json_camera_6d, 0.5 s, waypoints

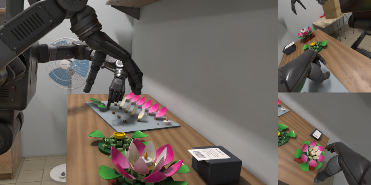R -66 -10 623, -6 98 21, 97 1 26, 96, tips 15 -12 123, 21 106 124, 4 106 125, -13 107 122, -28 104 102. L -147 59 1251, -30 95 13, -7 -16 99, 16, tips 15 -25 124, 15 -68 125, 6 -43 74, -10 -40 66, -22 -39 60. Base. Camera 425, 6 -98 -21
{"right": {"position": [-0.066, -0.010, 0.623], "rotation": [-0.250, -0.215, 0.944, 0.966, 0.010, 0.258], "gripper": 0.096, "thumb": [0.015, -0.012, 0.123], "index": [0.021, 0.106, 0.124], "middle": [0.004, 0.106, 0.125], "ring": [-0.013, 0.107, 0.122], "little": [-0.028, 0.104, 0.102]}, "left": {"position": [-0.147, 0.059, 1.251], "rotation": [-0.953, -0.283, -0.110, -0.068, -0.156, 0.985], "gripper": 0.016, "thumb": [0.015, -0.025, 0.124], "index": [0.015, -0.068, 0.125], "middle": [0.006, -0.043, 0.074], "ring": [-0.010, -0.040, 0.066], "little": [-0.022, -0.039, 0.060]}, "base": [0.000, 0.000, 0.000]}

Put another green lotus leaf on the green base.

{"right": {"position": [-0.067, -0.010, 0.624], "rotation": [-0.249, -0.214, 0.944, 0.966, 0.011, 0.258], "gripper": 0.096, "thumb": [0.015, -0.012, 0.123], "index": [0.021, 0.106, 0.124], "middle": [0.004, 0.106, 0.125], "ring": [-0.013, 0.107, 0.122], "little": [-0.028, 0.104, 0.102]}, "left": {"position": [-0.166, 0.031, 1.449], "rotation": [-0.864, -0.222, -0.452, -0.410, -0.213, 0.887], "gripper": 0.016, "thumb": [0.015, -0.025, 0.124], "index": [0.015, -0.069, 0.125], "middle": [0.006, -0.044, 0.074], "ring": [-0.010, -0.040, 0.066], "little": [-0.021, -0.039, 0.060]}, "base": [0.000, 0.000, 0.000]}
